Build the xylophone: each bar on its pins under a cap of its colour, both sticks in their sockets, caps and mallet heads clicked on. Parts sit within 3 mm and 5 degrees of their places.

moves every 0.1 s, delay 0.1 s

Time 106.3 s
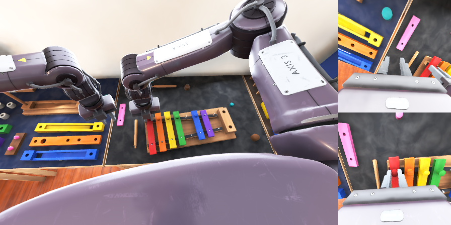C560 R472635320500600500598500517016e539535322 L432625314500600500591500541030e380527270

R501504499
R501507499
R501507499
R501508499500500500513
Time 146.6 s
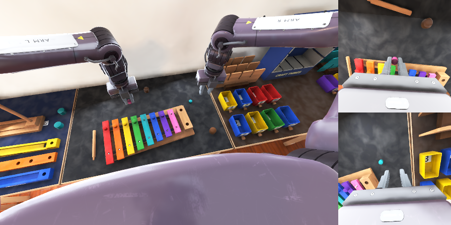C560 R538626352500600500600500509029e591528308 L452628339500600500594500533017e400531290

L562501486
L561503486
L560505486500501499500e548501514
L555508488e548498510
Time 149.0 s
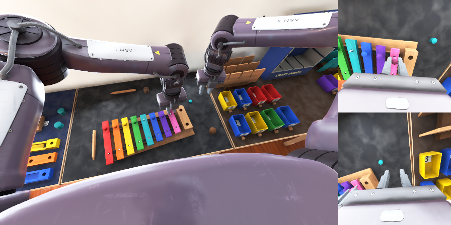C560 R538627352500600500600500509029e591528308 L497633329500600499595500532017e435534302

L498508498
L499508499
L500505499
hold
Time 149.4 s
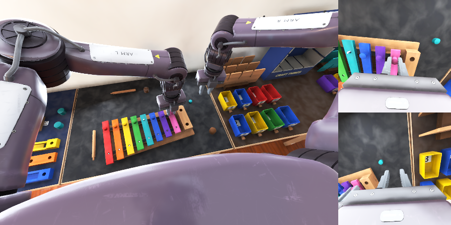C560 R538627352500600500600500509029e591528308 L497636329500600499595500532017e435536302

hold
hold
L499503499
L499507499
L499507498
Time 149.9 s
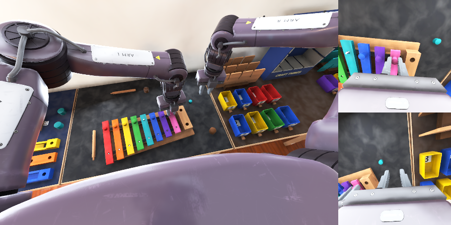C560 R538627352500600500600500509029e591528308 L497637329500600499595500532017e435537302

L499508499500500500513
L499505499
L499502499
L499501498
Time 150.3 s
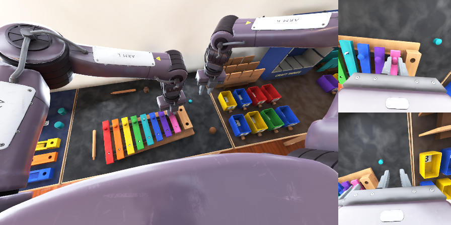C560 R538627352500600500600500509029e591528309 L497638329500600499595500532017e435538303

hold
hold
hold
hold
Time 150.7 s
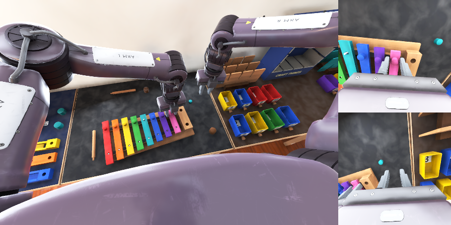C560 R538627352500600500600500509029e591528308 L497638328500600499595500532030e435538302

L499499500
hold
hold
hold
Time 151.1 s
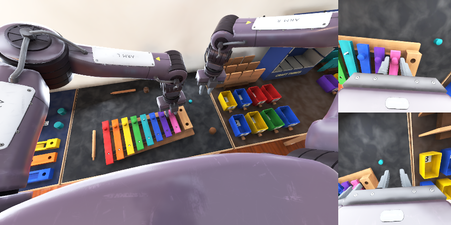C560 R538627352500600500600500509029e591528308 L497638329500600499595500532030e435538302

R494505499500500500503 L499491498
R486512500 L499482499
R475523502 L496479501499498500500
R467531504 L490480504498494499500
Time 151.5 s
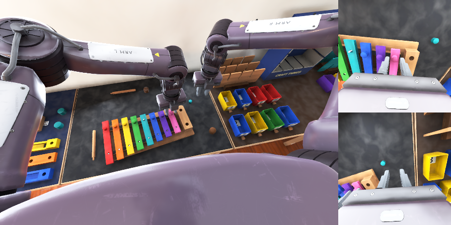C560 R534631352500600500600500509029e588529310 L497633329500600499595500532030e434536302

R472527503 L477487511495487498500
R482516502501500500500e480508510 L464495518493479496500
R492506500 L455499523491473494500
L450499526490470492500
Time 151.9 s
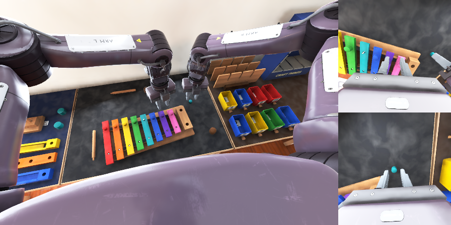C561 R524641354500600500600500509032e577534316 L483628337508599490580500559030e422536300

L449499528491469491500
L450499530493468491500
L450499531494468490500
L450499531495469489500e478512491
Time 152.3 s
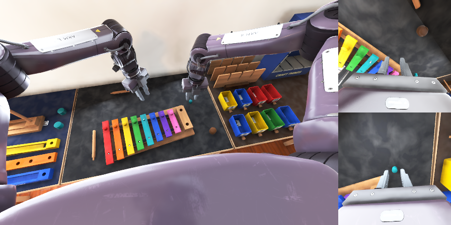C560 R524641353500600500600500509032e578534316 L461628351528595486543500590030e408542295

L450501531497469488500e479513490
L450504531498469488500
L453507529499472489500
R500500499 L460509526501476490500
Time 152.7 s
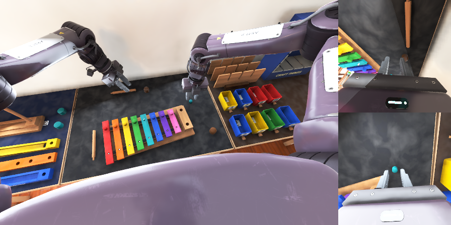C560 R524640353500600500600500509032e578534316 L441629364547588498503500600030e400546292

L475506517501483494500
L488503508501491497500
L496501502
hold
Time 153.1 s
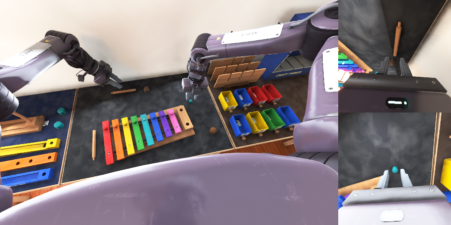C560 R524640353500600500600500509032e578534316 L431632371553584510481500598030e397552289

hold
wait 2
L502499498
L503498498
L503499497
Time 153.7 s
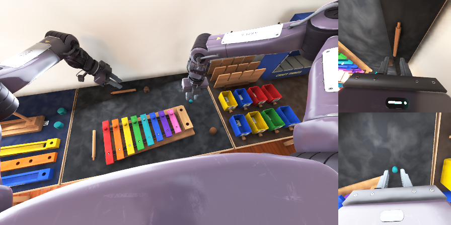C560 R524640354500600500600500509032e578534316 L432632371553584510482500598030e397552289

hold
hold
hold
R501503498
R501508497
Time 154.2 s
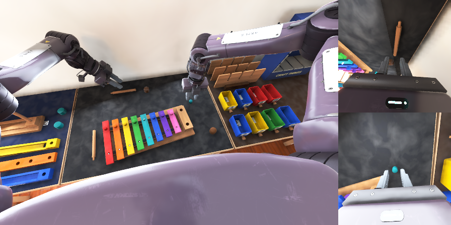C560 R524641353500600500600500509032e578534316 L432632370553584510482500598030e397552289

R501513498
R500514499500500500467
R500512499
R500507499
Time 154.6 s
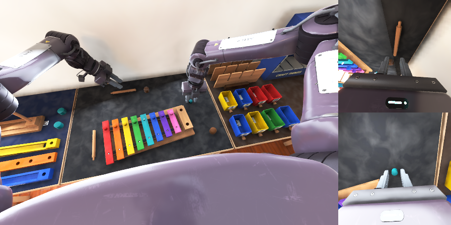C560 R525647353500600500600500509032e577538317 L432632370553584510482500598030e397552289

R500503499
hold
hold
hold
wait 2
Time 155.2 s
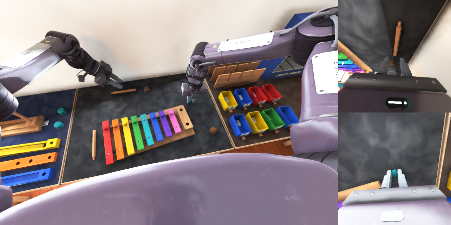C560 R524648353500600500600500509016e577538318 L432632370553584510482500598030e397552289

R497492497
R491482493
R477467486
R463458479500501500500e483480503 L500498498
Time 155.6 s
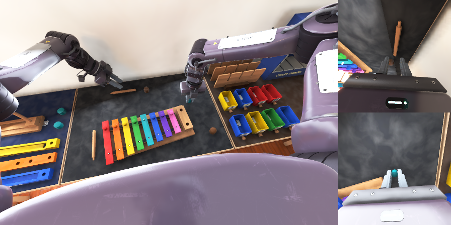C561 R519640350500600500600500509016e576534317 L432632370553584510482500598030e397552289

R453460473e472482506
R448470469e466487507
R446484469
R446495469500501500500
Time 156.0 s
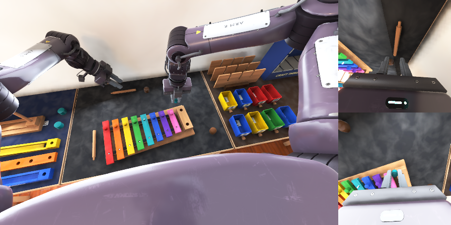C560 R497627338500600500600500508016e563528320 L432632371553584510482500598030e397552289

R447503469
R448507470
R452509472500501501500
R459509475
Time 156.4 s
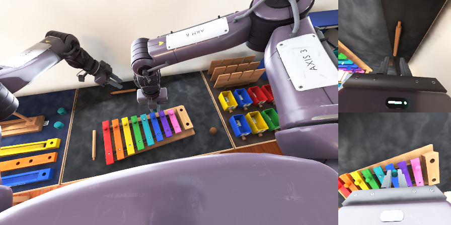C560 R477629327501600500600499507016e547531322 L432632370553584510482500598030e397552289

R473507484e470504496
R488504492e483503497
R497501497e494503499
hold
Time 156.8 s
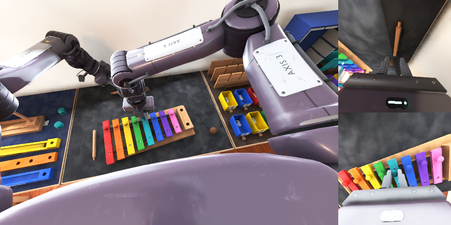C560 R466632321500600500600500506016e535534321 L432632371553584510482500598030e398552290

R501499500500500500500
R501499499
hold
hold
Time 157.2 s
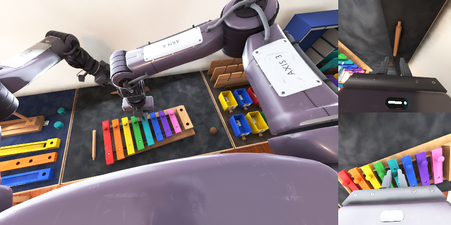C560 R466632321500600500600500506016e534534321 L432632371553584510482500598030e397552289

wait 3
R502499500
hold
R502500500
R502500499
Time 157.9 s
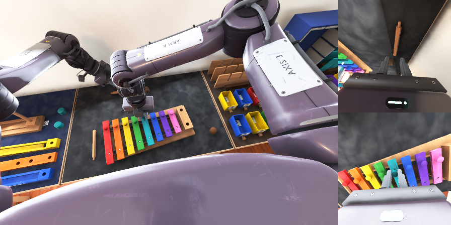C560 R466632321500600500600500506016e534534321 L432632371553584510482500598030e397552289

hold
R501499499
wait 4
R501502499
R500505499
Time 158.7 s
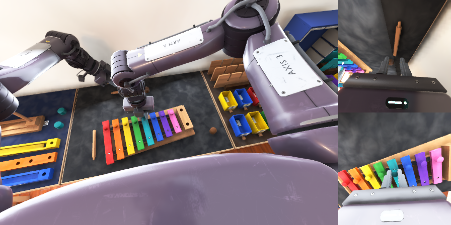C560 R466632321500600500600500506016e534534321 L432632371553584510482500598030e397552289

R500508499
R501509499
hold
R501501499
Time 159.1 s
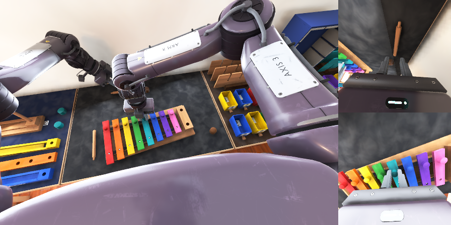C560 R466636321500600500600500506016e534536321 L432632371553584510482500598030e397552289

hold
hold
R501503499
R501507499
R501508499
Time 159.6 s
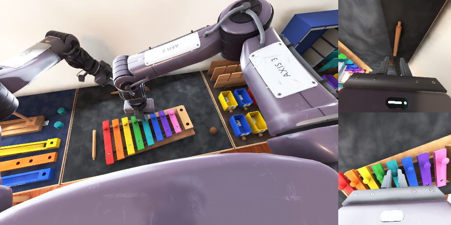C560 R466636321500600500600500506016e533537321 L432632371553584510482500598030e397552289

R501508499500500500513
R501505499
R501502499
R501501499
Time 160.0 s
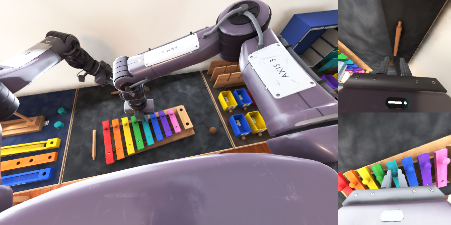C560 R466637321500600500600500506022e533537321 L432632371553584510482500598030e397552290

hold
hold
hold
hold
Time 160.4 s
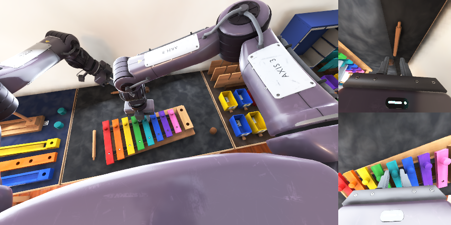C560 R466637321500600500600500506029e533537321 L432632371553584510482500598030e397552289

hold
R501491500 L501503498
R502482500 L501506498
R505475502 L501511498
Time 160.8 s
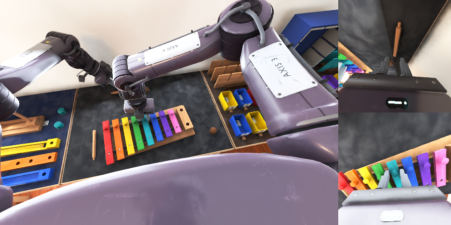C560 R466635321500600500600500506029e534536321 L432633370553584510482500598030e398552289

R510473506501500500500e509477498 L501516498
R521482518503500500500e516475498 L500514499
R533493529505499500500e527484500 L500507499
R543499537506499501500e536492501 L501503499
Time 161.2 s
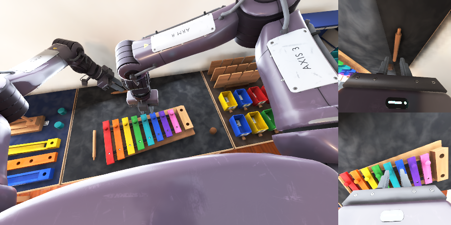C560 R473626327500600504600499506029e539528320 L432640371553584510482500598030e400555291

R548499541506499501500e541499501
R549499542506499501500e541502499
R548500541507499500500
R548499542507499500500
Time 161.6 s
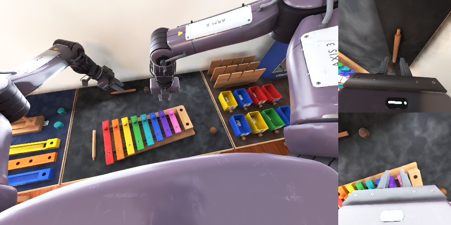C561 R496626347499599514600500508029e561525319 L432640371553584510482500598030e400556290

R547498541507500501500
R544499538506500501500
R538499533505499500500
R525499521504499500500
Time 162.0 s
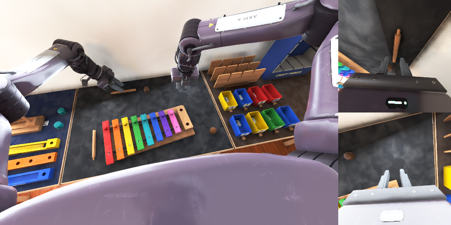C560 R513626363498598522600500508029e572525317 L432640371553584510482500598030e400556291

R512499510503500500500
R504499503
hold
hold
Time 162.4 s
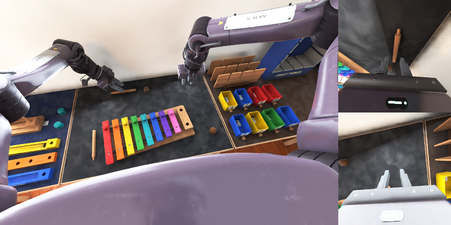C560 R518626368498597525600500509029e577526315 L432640371553584510482500598030e400556291

hold
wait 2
R499499498
hold
hold
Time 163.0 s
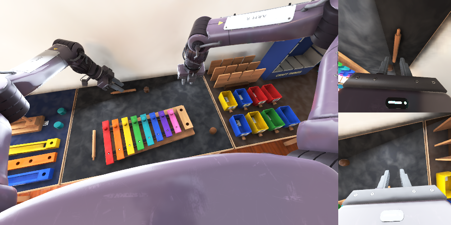C560 R518626367498597525600500509029e577526315 L432640371553584510482500598030e400556290

hold
R500500499 L500498497
L501498496500502500500
L503499490500508501500
L506499482500516502500
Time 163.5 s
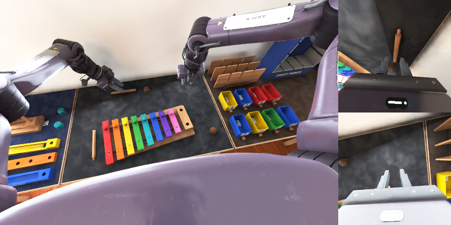C560 R518626367498597525600500509029e577526315 L432640370553584508485500599030e400555291

L509499473500527504500
L510500467500535505500
L509499466501538505500
L508499467502539505500
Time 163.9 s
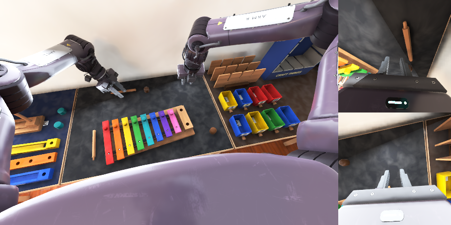C561 R518626367498597525600500509029e577526315 L435640357545588484535500594030e407548295

L506500470502539505500
L505500474503539504500
L503500480504539503500
L501500484504539503500e525493508
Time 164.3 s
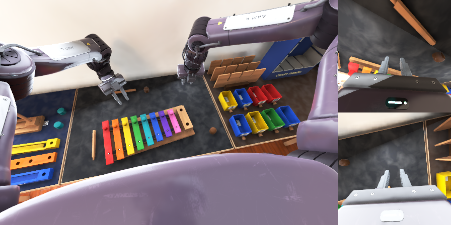C560 R518626367498597525600500509029e577526315 L437640346524591467582499557030e416540299

L500500490504539503500e526497508
L499500495505539502500e522498505
L498500501505539501500e519498505
L496500506505539499500
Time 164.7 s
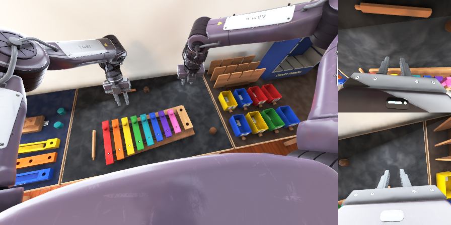C561 R518626367498597525600500509029e576526315 L437640344503594466600500508030e422538300

L495500511505539499500e515500503
L494499516505539499500e510506503
L493500520505539497500e507508502
L492500524504539496500e506511502
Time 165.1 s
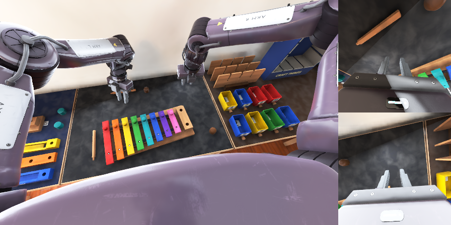C560 R518626367498597525600500509029e576526315 L435641351487596477587500450030e427537301

L492500527504539496500e505515502
L492500528504539496500e505515501
L491499528503536496500e508514502
L493500524502531496500e511517502
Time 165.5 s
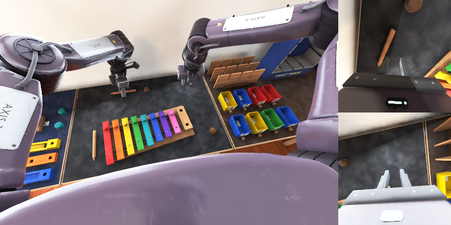C560 R518627367498597525600500509029e576527315 L432642364484598492544500410030e428543301

L496500516501521498500
L497498508501511499500
hold
L498499498500501500500
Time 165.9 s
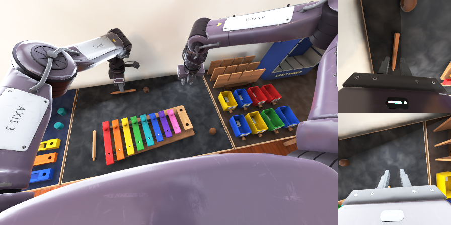C561 R518627367498597525600500509029e576526315 L430641371485599497518500402030e431546302

L499499497
L500499497
hold
hold
hold
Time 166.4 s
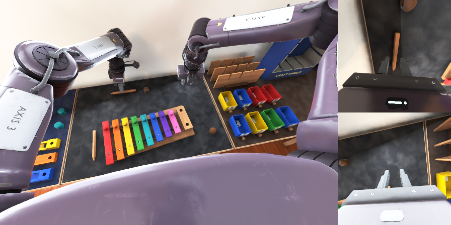C561 R518627367498597525600500509029e576526315 L430641371485599497518500402030e432546302

hold
L498499496
L497500495
hold
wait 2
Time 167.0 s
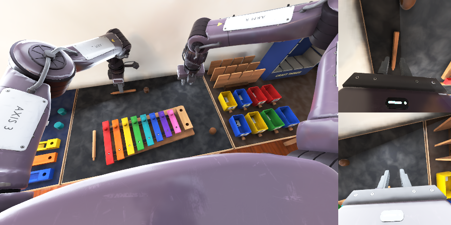C561 R518627367498597525600500509029e576526315 L429641370485599497518499402030e431545302

hold
L500499496500498500500
L500499489500491501500
L501499482500483502500
L502499474499474503500
